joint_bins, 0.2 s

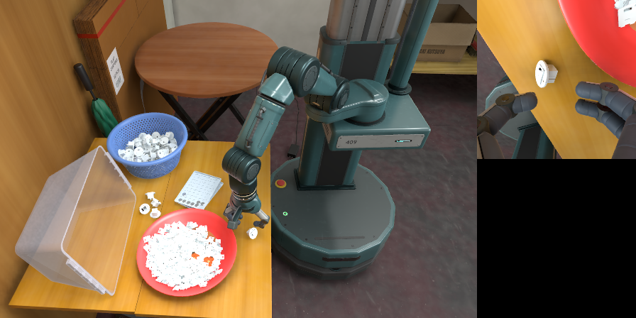R joints 69 -27 43 96 3 44 67, 372 -356 42, -2 7 -100, -37 -93 -6, 33, tips 0 -24 108, 10 23 109, -10 23 109. Torso joints 414. Camera 924 -391 826, -71 2 -70, 3 100 -1

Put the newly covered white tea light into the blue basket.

140 136 135 127 182 128 108 78 128 128 128 128 128 128 128 128 128 128
